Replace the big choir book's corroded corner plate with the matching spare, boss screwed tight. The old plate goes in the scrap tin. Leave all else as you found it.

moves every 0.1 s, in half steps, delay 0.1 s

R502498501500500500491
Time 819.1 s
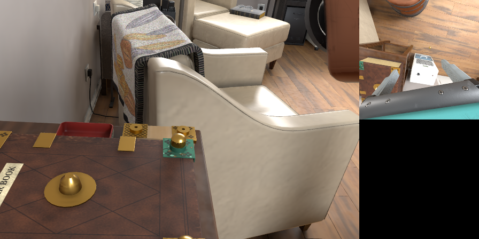C532 R547540288500600500545500411110

R498502508500510500500
R493506519500524500491
R478516545500554500500
R463528573500586500490
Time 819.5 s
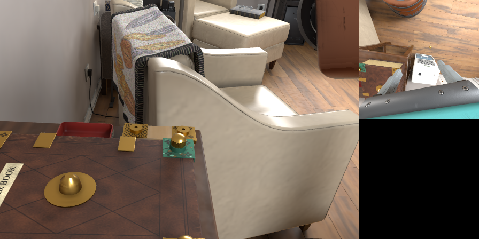C532 R547541289500600500538500408092

R447544604500616500500
R435556625500636500491
R429562638502646500500
R426566646502650500491
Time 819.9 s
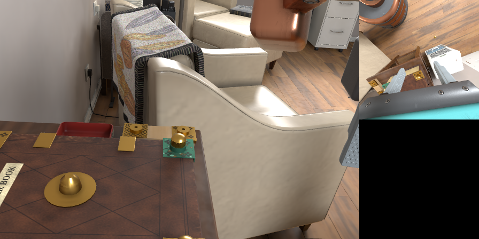C532 R538549306500600499475499403073

R424566649503650501500
R426568648503652501490
R424568648503652500500
R423568648503652499491
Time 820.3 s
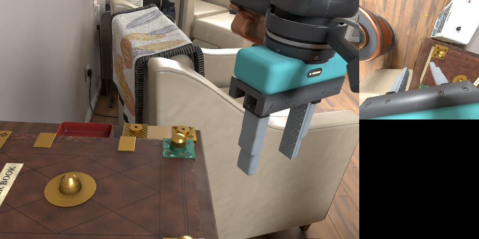C532 R525560330500600499410500456054

R424568647502650501500
R425566647502650500500
R429562640502646500500
R435554629502640499500
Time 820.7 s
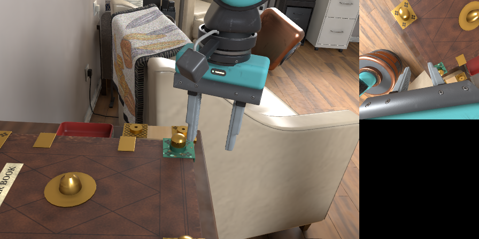C532 R512571354500600499408500540045

R448542600503618501500
R466528570501586502500
R482514539502552501500
R492506521500526500500
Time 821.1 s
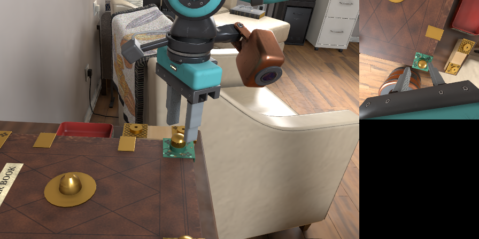C532 R504579370500600500451500587045

R497500510500512500500
hold
hold
hold
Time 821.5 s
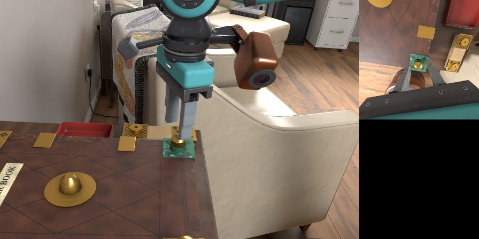C532 R503579372500600500458500591045

hold
hold
R503496497
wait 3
R503498497
R506506496
R510516493
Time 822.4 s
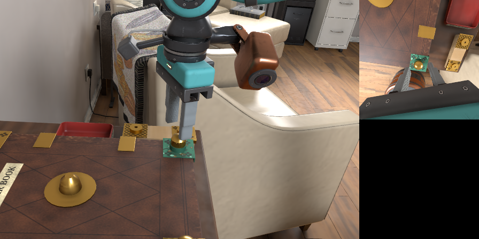C532 R503579372500600500458500591045

R509524495
R506526496
R503520499
R503516499
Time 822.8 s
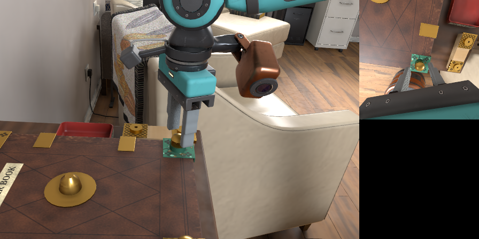C532 R504583371500600500458500591045

hold
R503504499
hold
R503498499502500501460
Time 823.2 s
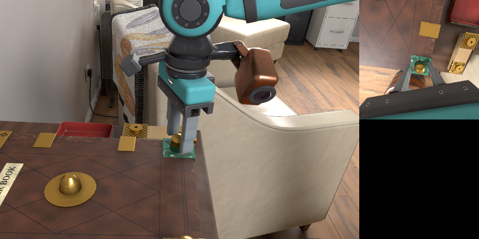C532 R504585371500600500458500591045

R503496499502500501460
R503496499500500500470
R503496497
hold
hold
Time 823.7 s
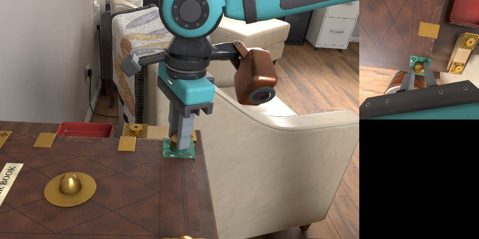C532 R503586371500600500458500591024

R503496497500456500500
R503496497500412500500
R504496497500374500500
R503496495500362500500
R504496496500360500500
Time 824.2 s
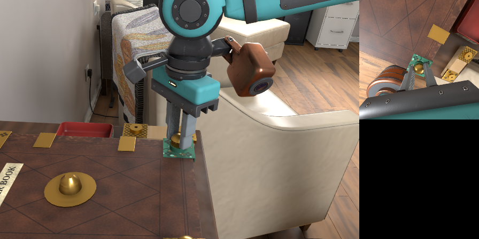C532 R503586371500600500428500570024

R504496495500358500500
R503496497500358500500
R503496495500358500500
R504496496500360500500
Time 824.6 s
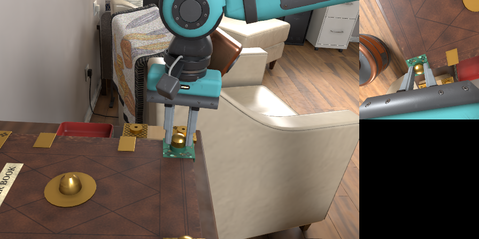C532 R503586371500600500400500497024

R505496495500360500500
R504496495500360500500
R505496496500358500500
R504496496499358499500
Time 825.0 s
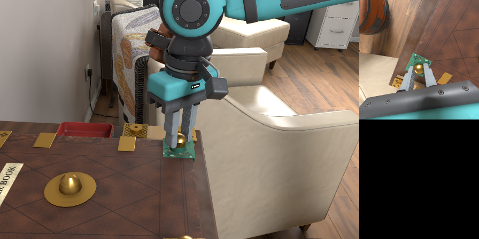C532 R503585371499600500432500427024

R504496495499360498500
R505496496499360498500
R505496495500360500500
R504496496500358500500
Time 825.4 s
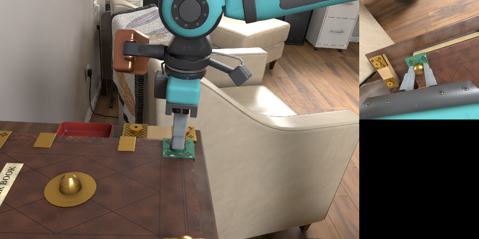C532 R503585371500600500505500400024

R505496497500360500500
R504496495500360500500
R505496496500360500500
R505496496499358498500
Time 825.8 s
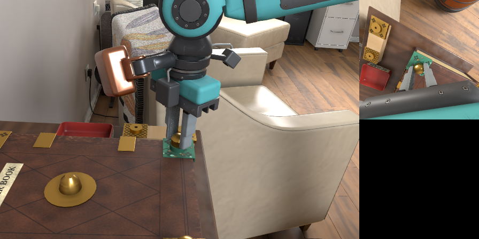C532 R503585371500600500575500434024

R505496497499358498500
R503496497499358498500
R504496498500360498500
R504496496500360498500
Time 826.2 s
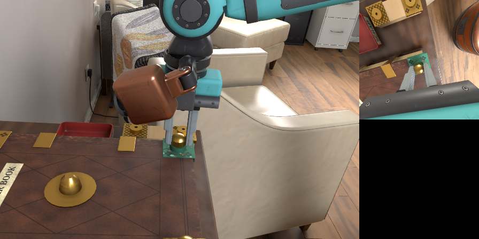C532 R503585371499600500600501508024

R503496497499360498500
R504496497499360497500
R503496497500366497500
R503496497500404500500
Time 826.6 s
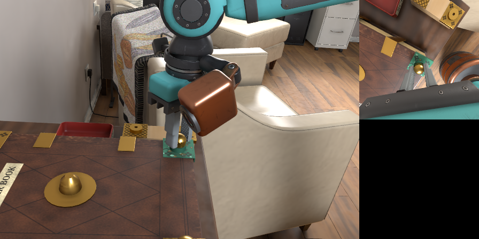C532 R503585371499600500564500577024

R503496496500446500500
R503496497
hold
hold
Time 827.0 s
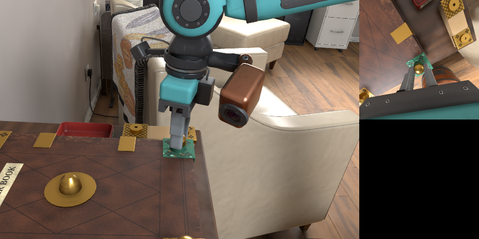C532 R503585371500600500527500596024

hold
R503496497500500500510
hold
hold
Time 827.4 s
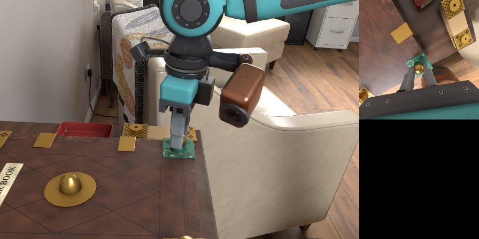C532 R504585371500600500527500596033

hold
R502496499500522500500
R502496499500564500500
R502496499500604500500
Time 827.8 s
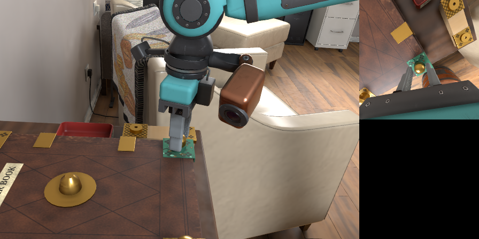C532 R504585371500600500532500595034

R502498499500628500500
R502498499500636500500
R503498500500638500500
R503496500500638500500
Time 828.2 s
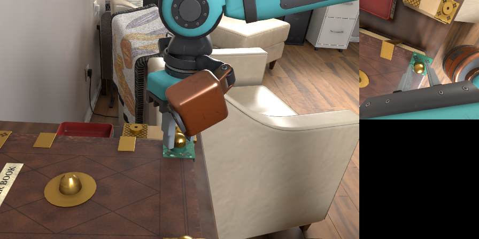C532 R503585371500600500586500551034

R503496499500638500500
R502496499501636502500
R502498500502636502500
R502498500500636502500
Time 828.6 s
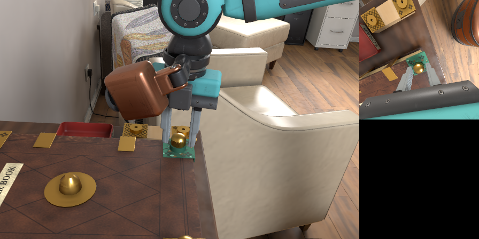C532 R504585371500600500597500476034

R502498499500638500500
R503498501500638500500
R503496500500638500500
R503496500502636501500
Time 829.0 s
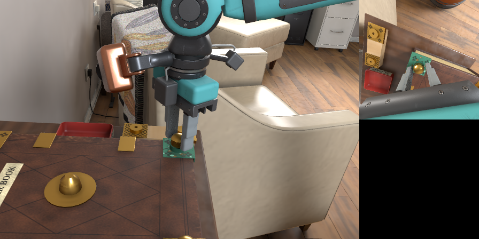C532 R504585371501600500551499414034

R503496499502636501500
R502498499502636500500
R502498500502638500500
R502496500500638500500
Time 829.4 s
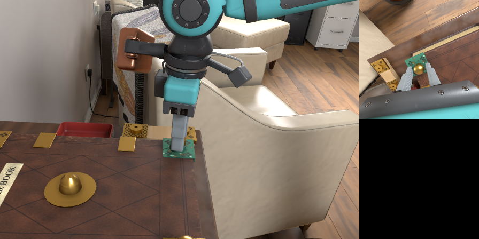C532 R504585371500600500476500403034

R502496499500638500500
R502496499500636500500
R503496500501636499500
R503498500501636498500
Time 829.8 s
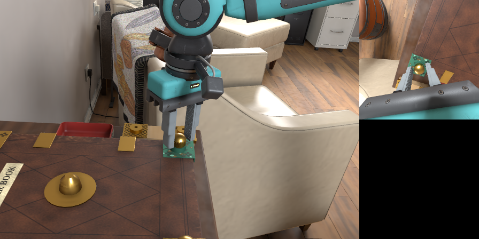C532 R504585371500600500414500449034

R503498499500638500500
R502498499500638500500
R502496500500638500500
R502496500500636500500
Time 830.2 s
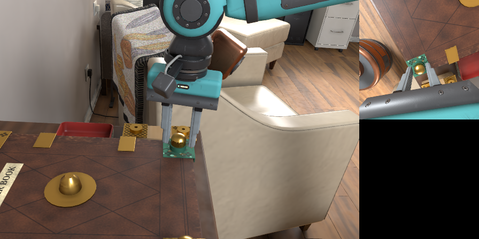C532 R504585371500600500403500525034

R502496499500636500500
R502498499500614500500
R503496500500572500500
hold
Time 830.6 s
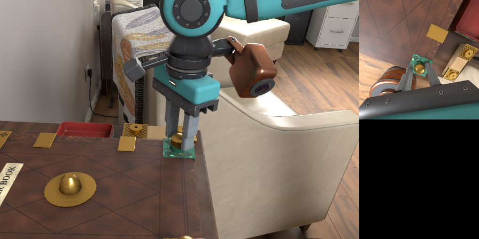C532 R504585371500600500444500583034

hold
R503498499500500500466
hold
hold
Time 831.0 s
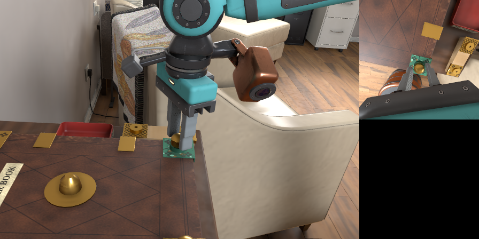C532 R504585371500600500451500587025

hold
R501498498500476500500
R501496498500436500500
R501496498500396500500
R501496498500372500500
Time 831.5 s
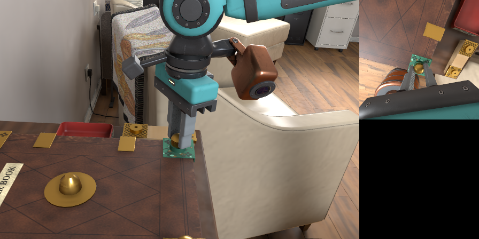C532 R504585371500600500441500581024

R503496497500364500500
R503496498500362500500
R504496498500362500500
R504496497500360500500
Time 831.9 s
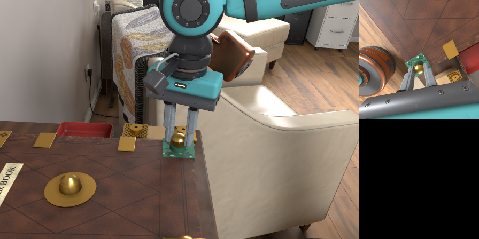C532 R503585372500600500402500520024

R504496498500360500500
R505496497500362500500
R503496497500362500500
R504496498500362500500
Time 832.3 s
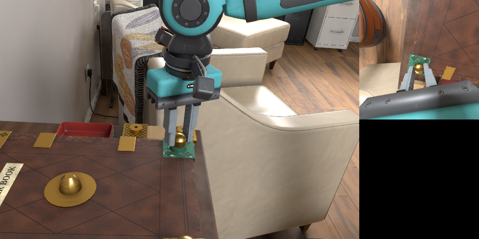C532 R503585372500600500417500445024

R504494499500362500500
R503494498500362500500
R504494498500362500500
R504494499500360500500
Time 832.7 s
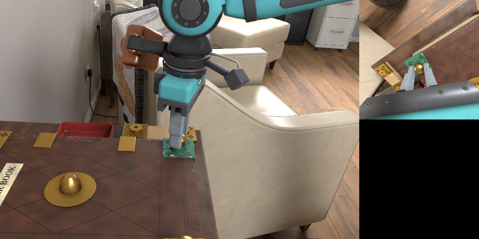C532 R503585371500600500480500402024

R504494498500360500500
R504494499500362500500
R504494500500362500500
R506494499500362500500
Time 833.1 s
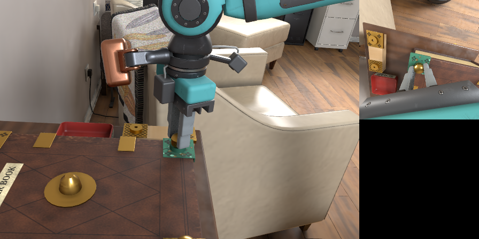C532 R503585371500600500556500417024

R504494499500362500500
R504494499500362500500
R504494500500362500500
R504492499500360500500
